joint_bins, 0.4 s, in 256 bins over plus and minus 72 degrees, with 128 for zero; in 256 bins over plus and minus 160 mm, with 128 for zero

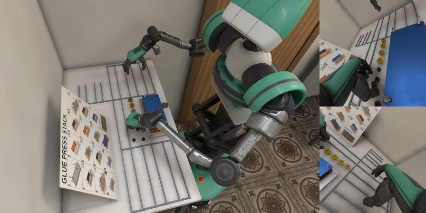R joints 2 36 13 129 38 -88 10, 432 -314 119, -1 0 -100, 100 8 -1, 73, tips 15 3 124, 24 91 126, 7 91 125, -10 40 66, -22 39 59. L joints 54 32 -68 99 52 -54 7, 484 -13 24, 1 -2 -100, -60 80 -2, 12, tips 17 -27 106, 18 -65 108, 6 -43 74, -10 -40 67, -22 -39 60. Torso joints 265. Base. Camera 585 576 948, -21 -59 -78, -97 25 6

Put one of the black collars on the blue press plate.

128 128 128 128 128 128 128 195 128 128 128 128 128 128 128 128 128 128 128 128 128 128 128 128 128 128 127 128 129 128 28 128 127 128 127 128 128 128 128 128 128 128 127 129 128 128 128 128 128 128
